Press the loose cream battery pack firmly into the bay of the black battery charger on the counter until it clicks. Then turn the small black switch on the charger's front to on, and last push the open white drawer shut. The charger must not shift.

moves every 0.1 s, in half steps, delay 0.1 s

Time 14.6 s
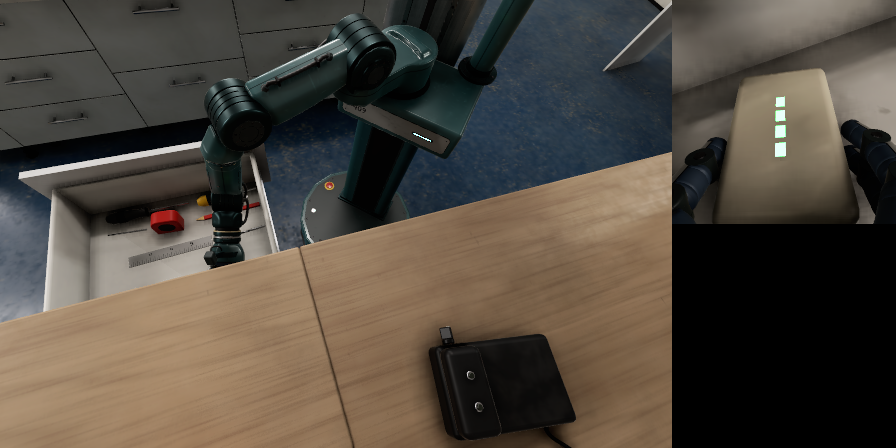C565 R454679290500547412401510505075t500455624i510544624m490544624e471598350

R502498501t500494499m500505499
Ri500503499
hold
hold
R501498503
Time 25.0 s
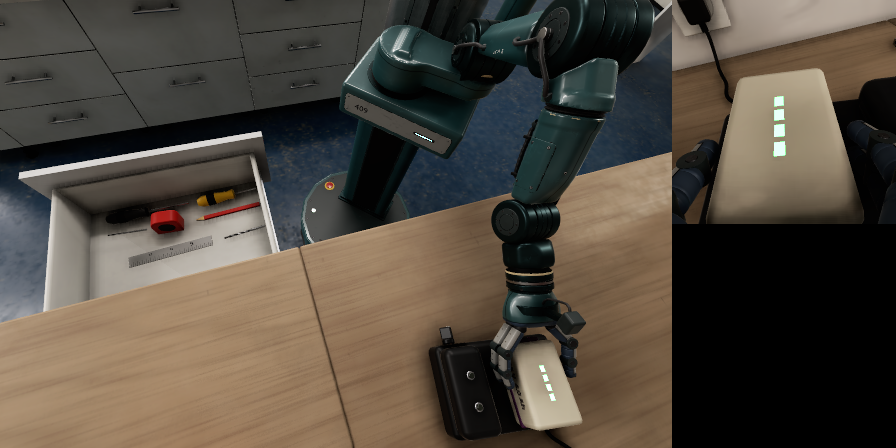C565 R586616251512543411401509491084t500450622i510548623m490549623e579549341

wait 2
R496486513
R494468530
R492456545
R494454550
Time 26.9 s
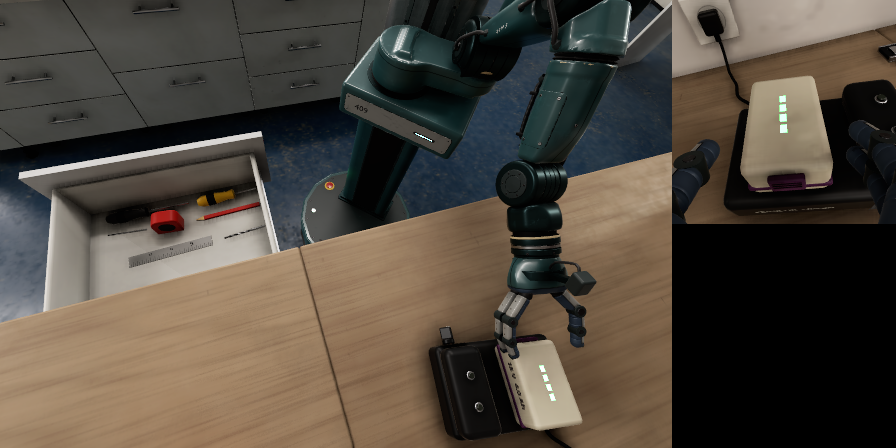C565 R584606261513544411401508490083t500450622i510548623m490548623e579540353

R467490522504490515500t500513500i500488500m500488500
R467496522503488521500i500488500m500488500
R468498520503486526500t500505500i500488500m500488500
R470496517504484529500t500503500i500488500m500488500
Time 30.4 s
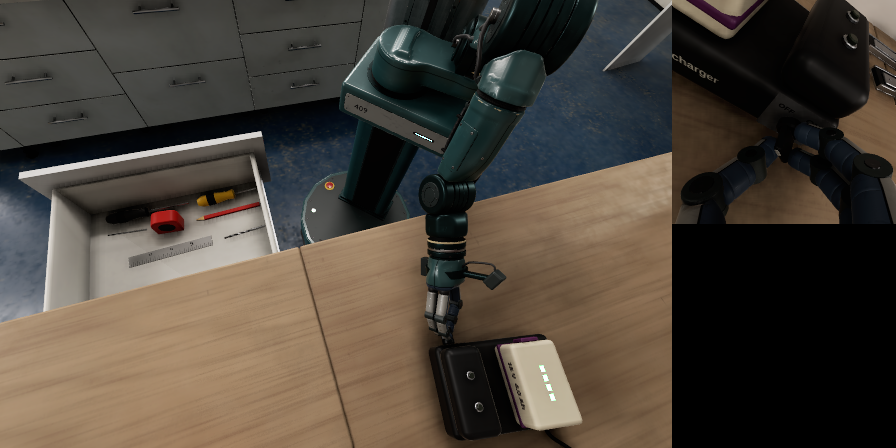C565 R560628268509553416422451461005t500491622i510513623m490508623e565549344

R499498502506532450500
R499498502509546427500
R499498502510550418500
R497498501509550418500
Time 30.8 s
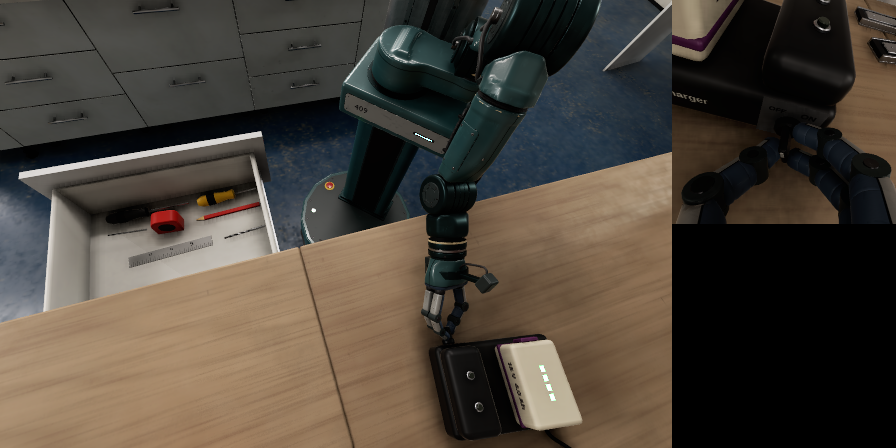C565 R560628268508553416403487482002t500493621i510511623m490507623e564548343

R497498501509552418500
R496498503509552418500t500513493i500490496m500485493
R498498504509552418500
R498500504508540437500
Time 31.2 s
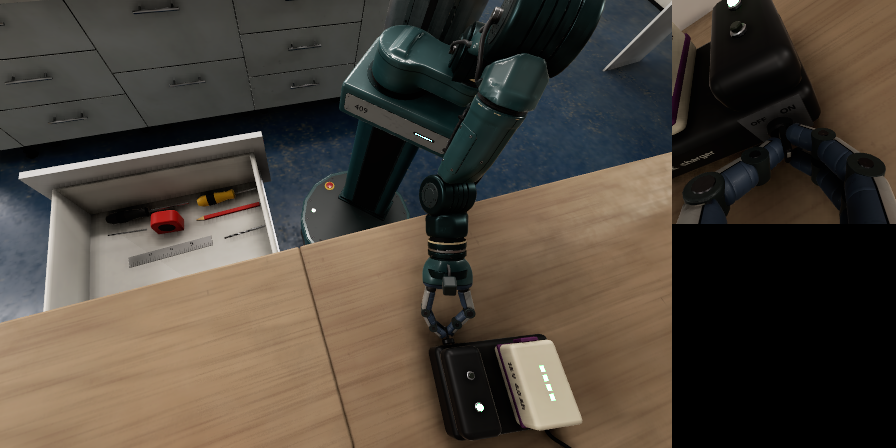C565 R560628268509553416409539515000t500494620i510508622m490509623e563547341

R498500504504520469500
Rt500511495i500490495m500483492
hold
hold
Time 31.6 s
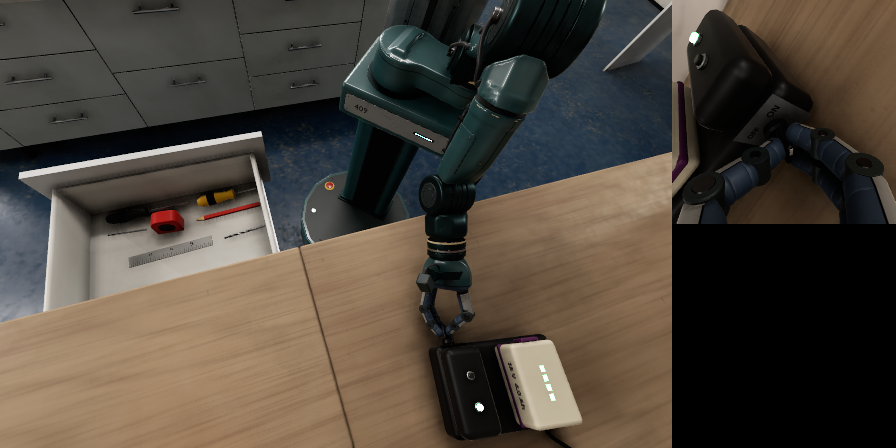C565 R560628268509553416429562532000t500495620i510508623m490509624e563546340

Rt500506497i500495498m500491496
Rt500501500i500501500m500500501
Rt500499500i500502500m500502500
Rt500498500i500503500m500503500
Rt500497500i500504500m500503499
Rt500496500i500504500m500504500
Rm500503500
hold
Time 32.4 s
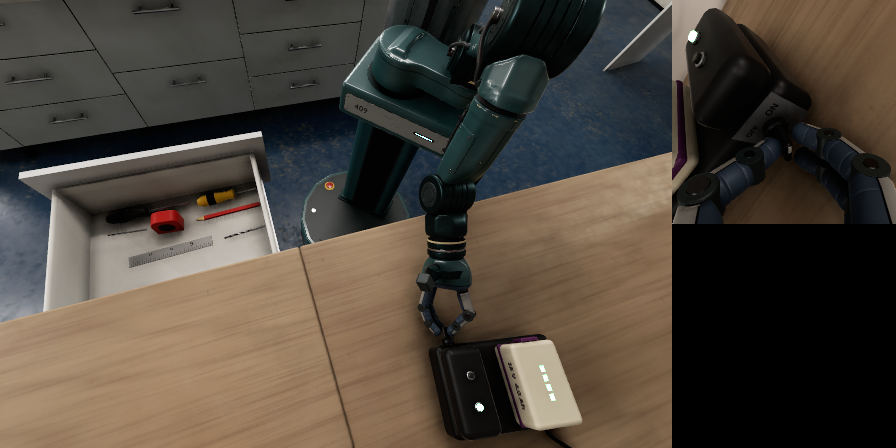C565 R560629268509553416429562532009t500490621i510513623m490514624e563547340

Rt500497500m500501499
Rt500498501
R497490512t500498501
R492478530t500498501
R470468525
R433462497t500498500m500499500
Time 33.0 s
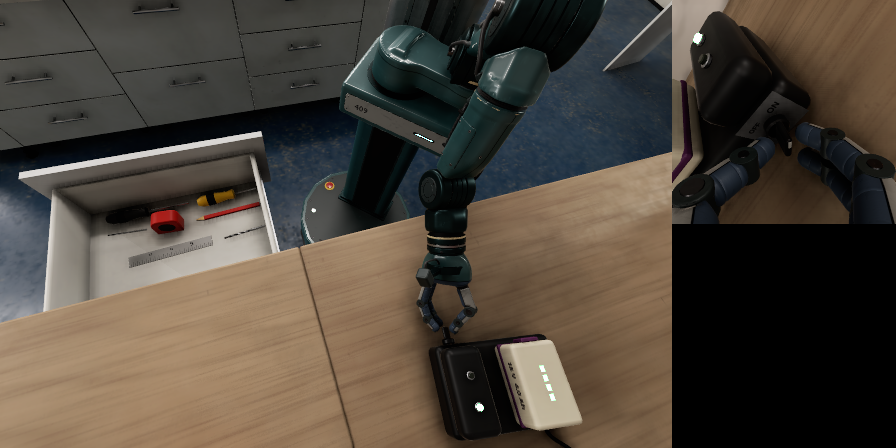C565 R559627271509553416428562532014t500487621i510514623m490515623e563544343

R405460476500498500500
R396460476500496500500t500499500i500501500
R393462486498496499500
R394462500
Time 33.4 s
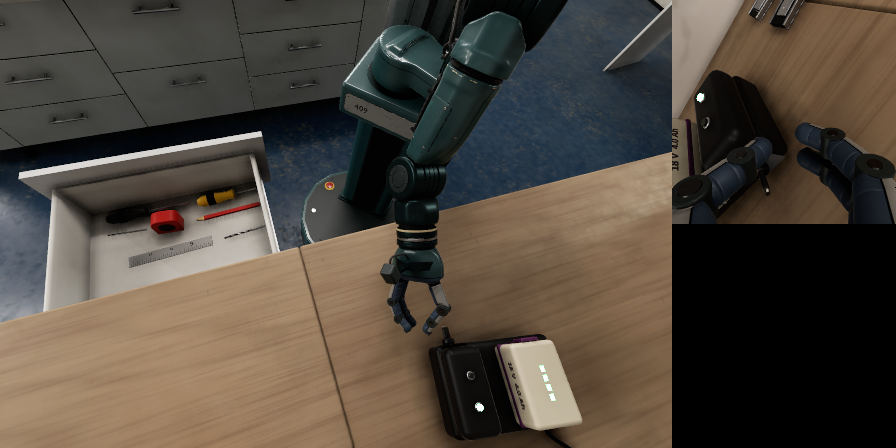C565 R542618268510553416428562531015t500485622i510514623m490515623e553540344

R394464513497496501500
R396466523
R398472537498496499500
R402478551498496499500
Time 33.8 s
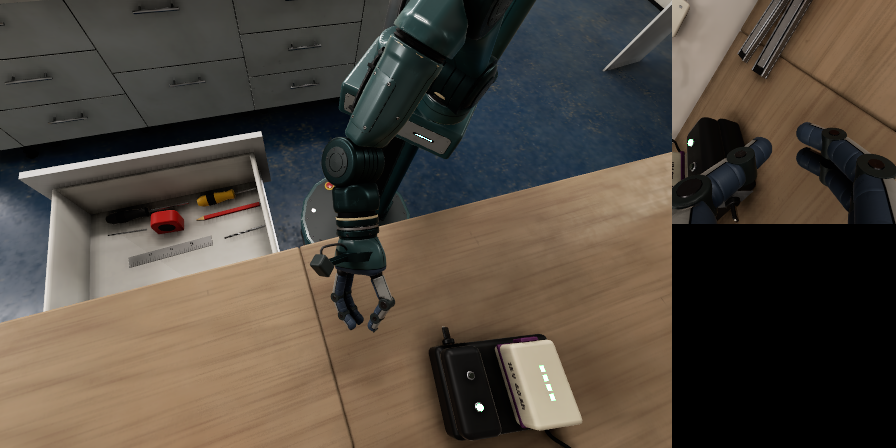C565 R519611270512552416427562529015t500485622i510515623m490514623e539538345

R410484563498496499500
R418488574498496499500
R424494583497496501500
R432498591497496501500
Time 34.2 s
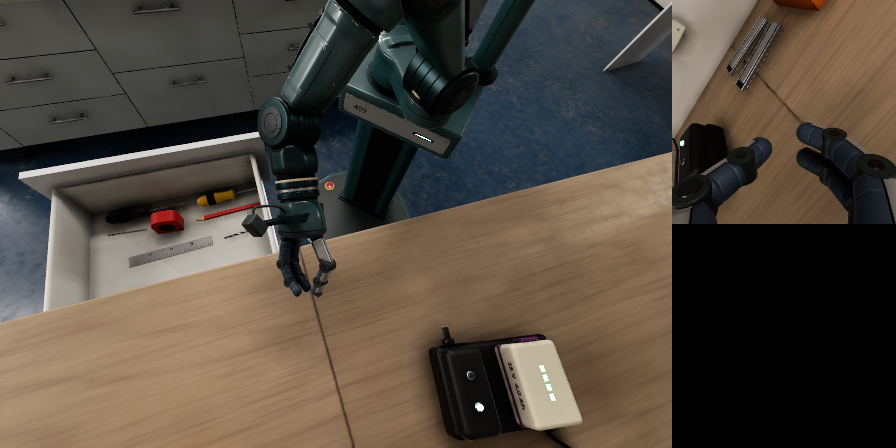C565 R499607282514551415427563526015t500485622i510515623m490514623e526537351

R439504595498496499500
R444508597498496499500
R448510599498496499500
R453514602500496500500e450516545
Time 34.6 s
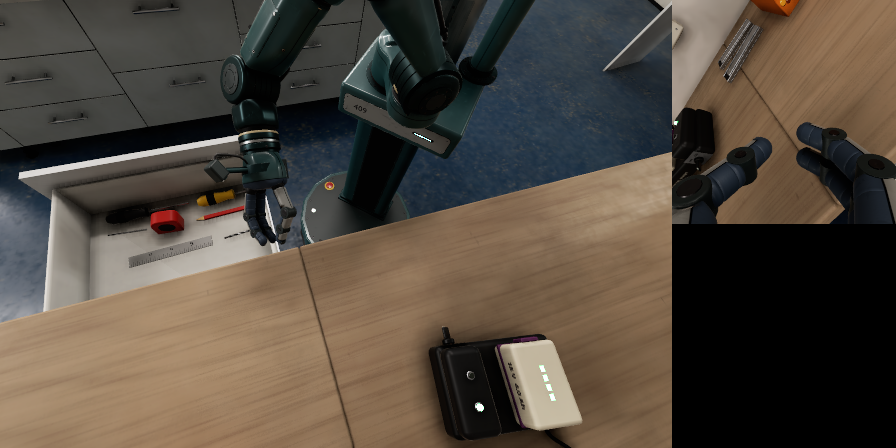C565 R486608303516550415426563523015t500485622i510515623m490514623e515538359

R457516604500496500500e455518547
R459518604500496500500
R459520604498496499500
R461522603498496499500
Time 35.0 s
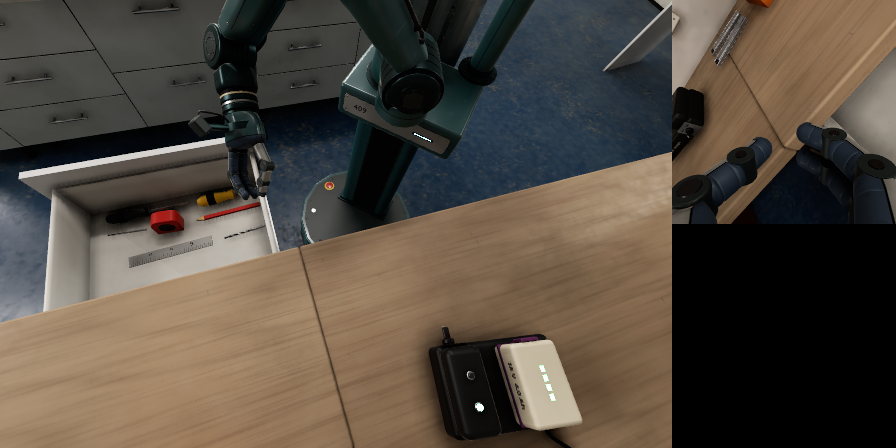C565 R476611325519550415425563521015t500485622i510515623m490514623e504541370

R461524603
R461526603500496500500
R462528602
R463532600500498500500
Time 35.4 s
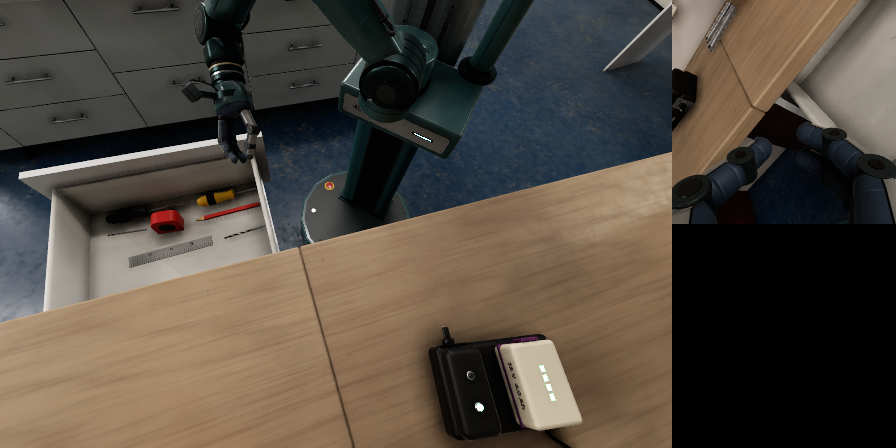C565 R468617347521549415425564518015t500485622i510515623m490514623e493547383

R461534599500496500500
R459536598498496499500
R458542593
R456548587500498500500
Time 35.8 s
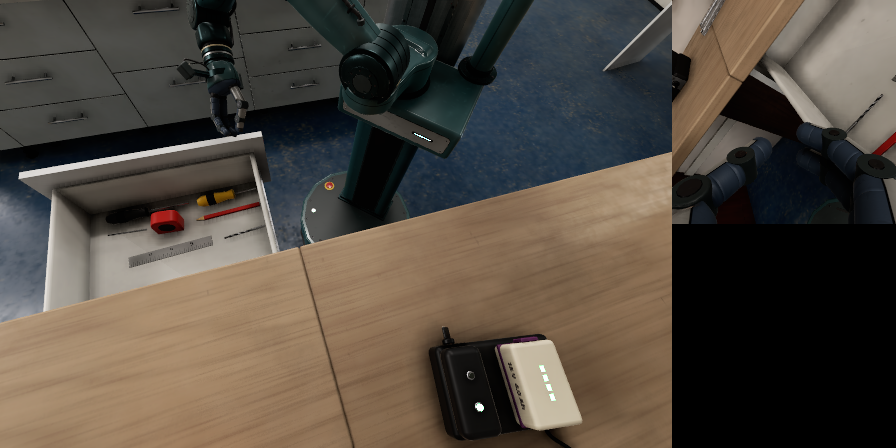C565 R458625371524547415425565515015t500485622i510515623m490514623e479559401

R455556580500496500500
R453568570
R457582553
R468594529
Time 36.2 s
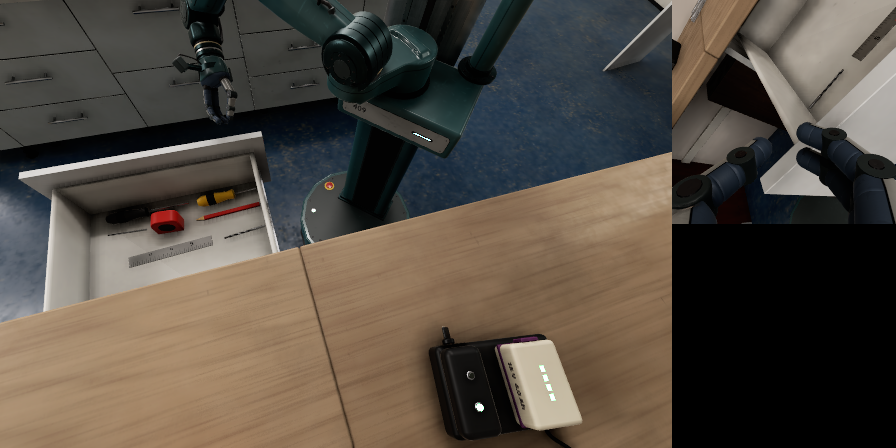C565 R449637386526547415425565513015t500485622i510515623m490514623e471571412

R481592507
R495580491
R503554488e500546496
R503524493
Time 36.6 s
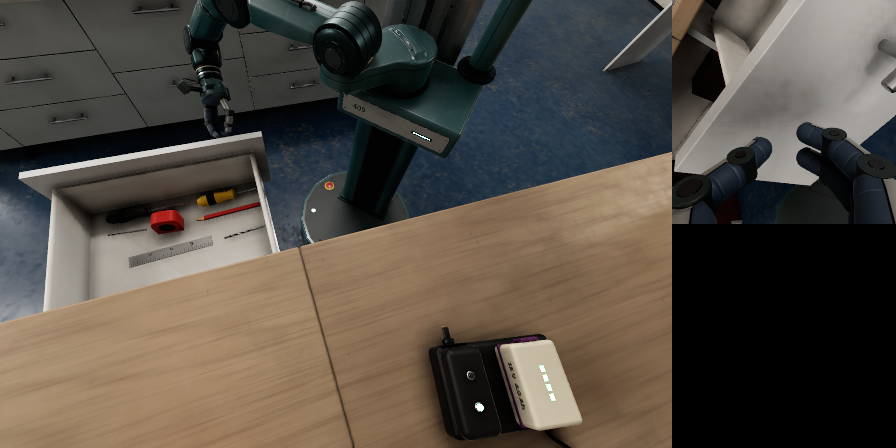C565 R444656390526547415425565513015t500485622i510515623m490514623e465589417

hold
hold
R502498501
hold
hold
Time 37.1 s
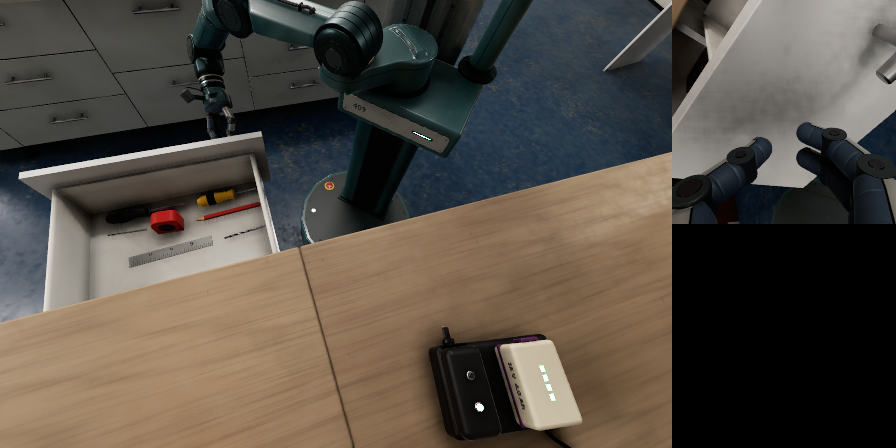C565 R445659389525547416425565514015t500485622i510515623m490514623e466591416

R505498498
hold
hold
hold
R506498487
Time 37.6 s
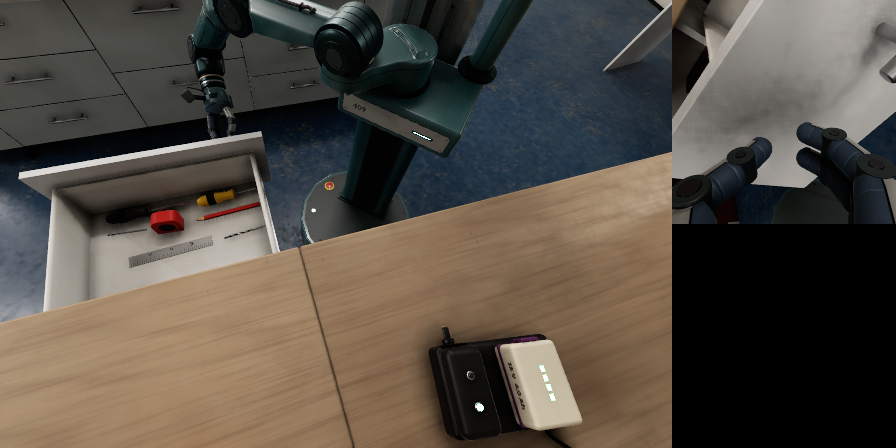C565 R445659389525547416425565514015t500485622i510515623m490514623e466591416

R510500474
R514500462
R516500452
R522500435t500499501
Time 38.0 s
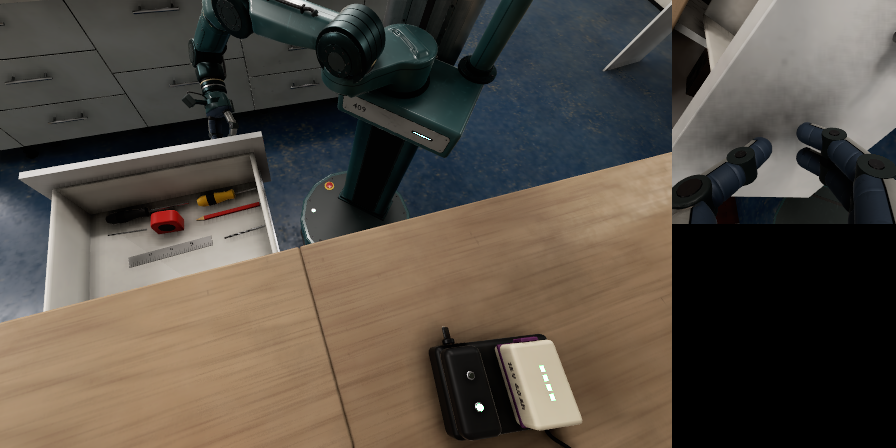C565 R447659384525547416425565514015t500486621i510515623m490514623e466590413

R526502413t500497502
R530502397t500496502
R532502391t500495503
R532502391t500495503
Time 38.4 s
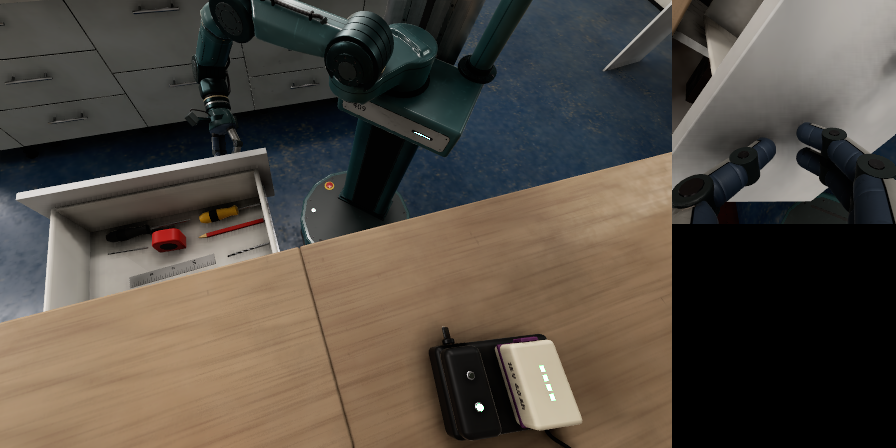C565 R451659368525547415425565514013t500487621i510515623m490514623e468585402

R533502394t500495502
R535502395t500495502
R535502395499500502500
R535502395
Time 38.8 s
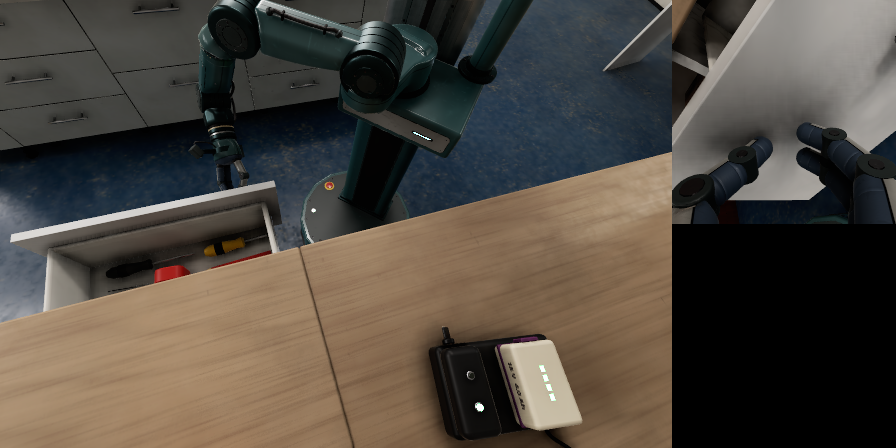C565 R458660346525547416425565514015t500485622i510515623m490514623e470582387

R535500395
R535500395t500496501
R533502398
R531502408
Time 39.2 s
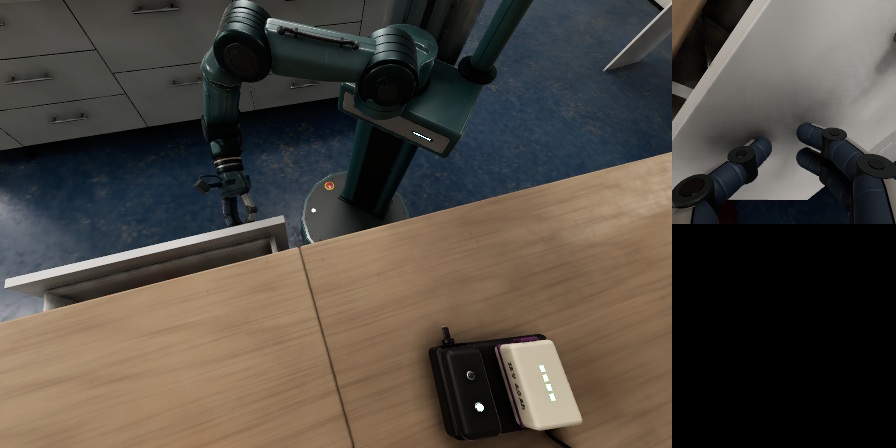C565 R464660324525547415425564514016t500484623i510515623m490514623e475581371

R527500422
R520498441t500497500
R514498458
R510500469t500500499
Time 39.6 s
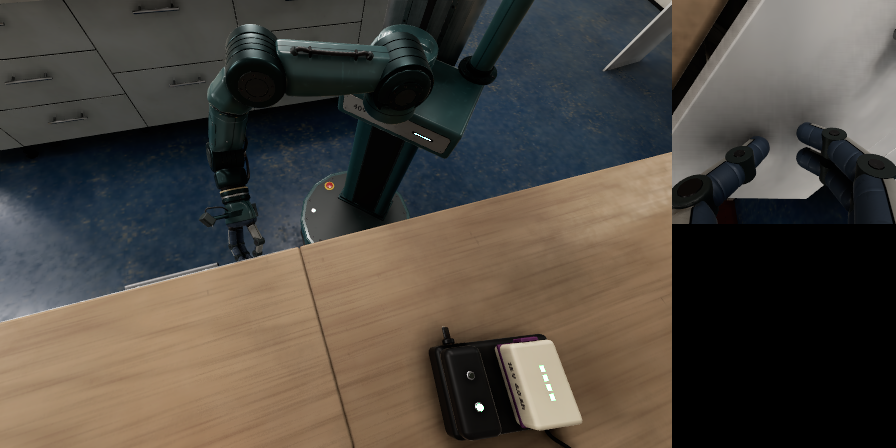C565 R470660307525547416425564513018t500482623i510515623m490514623e479581359

R508500475
R508500475t500501500
R507500477
R504498487t500501500
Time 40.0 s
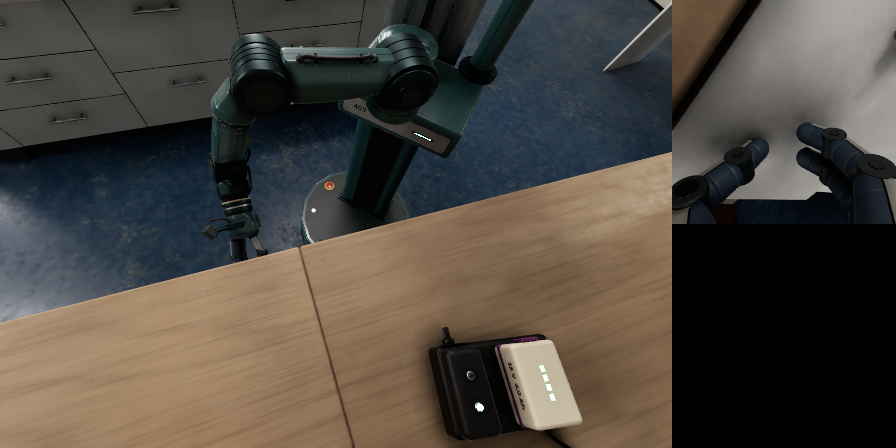C565 R472661300525547415425564513017t500483622i510515623m490514623e482582353

hold
R501498503t500501500
hold
hold
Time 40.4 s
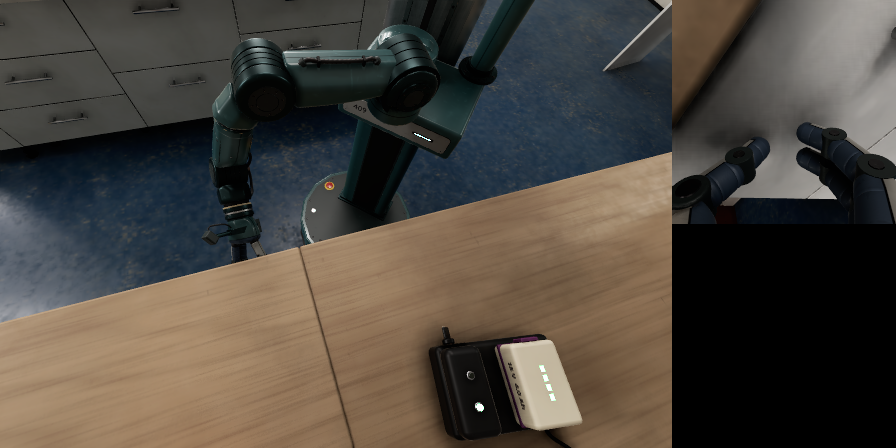C565 R472661299525547415424564514017t500483622i510515623m490514623e482582353

hold
R498500504
hold
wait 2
R493496528t500492500i500509500m500509500
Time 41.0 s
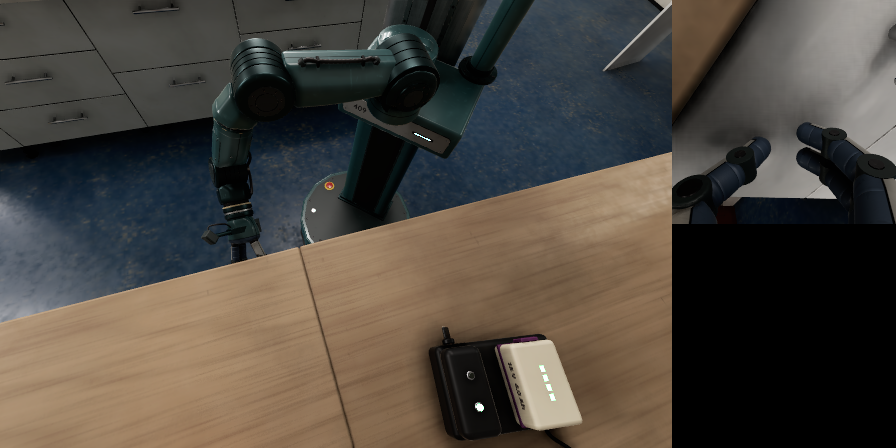C565 R472661299525547415424564514016t500484622i510515623m490514623e482582353

R485490555t500483500i500517500m500517500
R477480571t500476500i500524500m500525500
R477472575t500473500i500527500m500528500e488480552
R477464575t500471500i500528500m500529500
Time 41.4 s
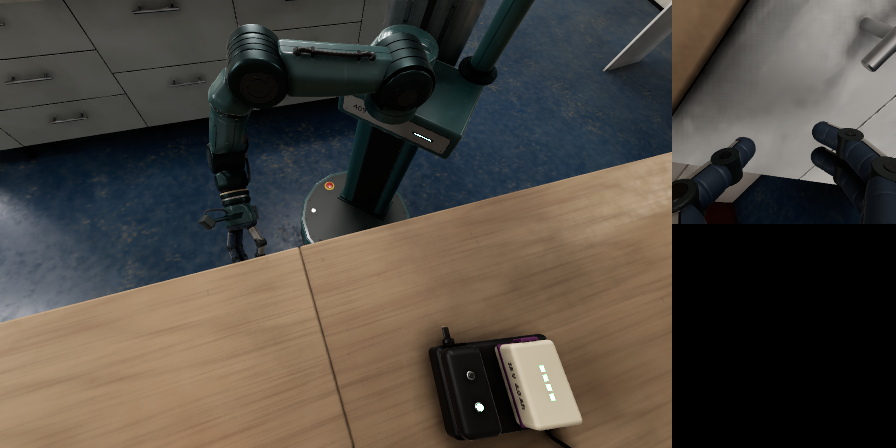C565 R468658310524547415424564514052t500466623i510533624m490532624e479578363

R482458569t500476500i500525500m500525500
R485460555
R489468541t500492499i500509499m500508499
R493482523
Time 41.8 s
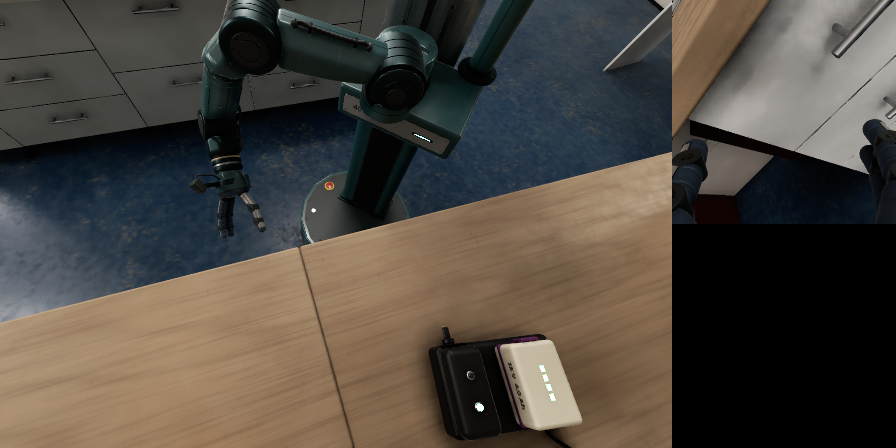C565 R465651323524547415424564514106t500439623i510560624m490560624e478573370

R498492508
hold
hold
hold
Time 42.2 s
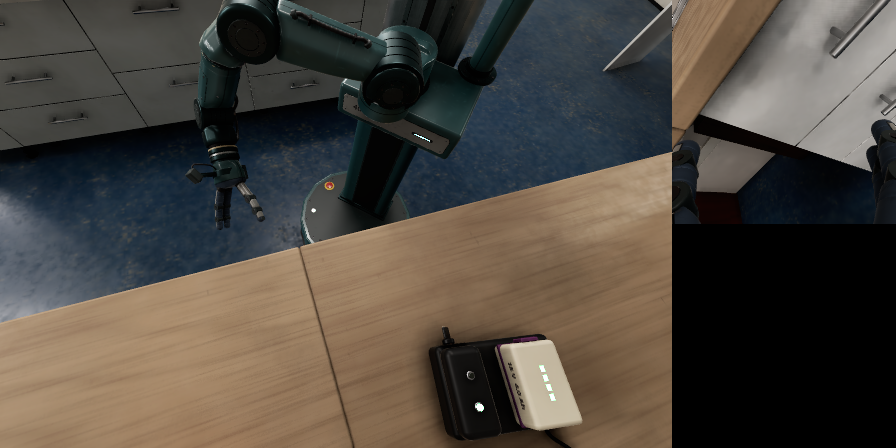C565 R464648325525547415424564514106t500436622i510563623m490562623e478571372

hold
hold
hold
hold
